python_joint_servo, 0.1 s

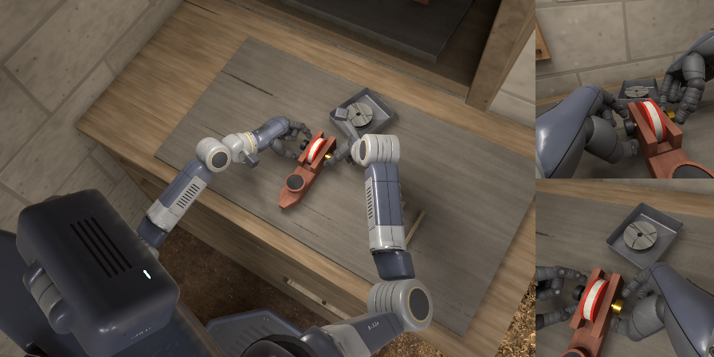R joints 15 56 -57 62 60 -70 48, 578 20 59, -38 55 -74, 90 4 -43, 21, tips 15 22 124, 15 73 125, 6 43 74, -10 40 65, -22 39 59. L joints 51 16 -58 94 41 -39 6, 570 104 60, 33 -56 -76, -93 -4 -37, 23, tips 15 -20 124, 15 -73 126, 6 -44 74, -10 -40 66, -22 -39 59. Torso joints 575. Base. Camera 96 -312 1165, 28 35 -89, 56 -82 -14
right.servo_j([0.255, 0.982, -0.996, 1.084, 1.054, -1.229, 0.838])
right.gripper.move(0.021)
right.move_thumb(0.015, 0.022, 0.124)
right.move_index(0.015, 0.073, 0.125)
right.move_middle(0.006, 0.043, 0.074)
right.move_ring(-0.010, 0.040, 0.065)
right.move_little(-0.022, 0.039, 0.059)
left.servo_j([0.887, 0.279, -1.008, 1.644, 0.716, -0.686, 0.109])
left.gripper.move(0.023)
left.move_thumb(0.015, -0.020, 0.124)
left.move_index(0.015, -0.073, 0.126)
left.move_middle(0.006, -0.044, 0.074)
left.move_ring(-0.010, -0.040, 0.066)
left.move_little(-0.022, -0.039, 0.059)
torso.move(0.575)
base.move(0.000, 0.000, 0.000)

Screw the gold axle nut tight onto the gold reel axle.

right.servo_j([0.387, 0.822, -1.075, 1.357, 0.786, -1.029, 0.885])
right.move_thumb(0.015, 0.021, 0.124)
right.move_little(-0.021, 0.040, 0.059)
left.servo_j([0.731, 0.515, -0.928, 1.566, 0.737, -0.994, 0.429])
left.move_middle(0.006, -0.043, 0.074)
left.move_ring(-0.010, -0.041, 0.065)
left.move_little(-0.022, -0.040, 0.059)
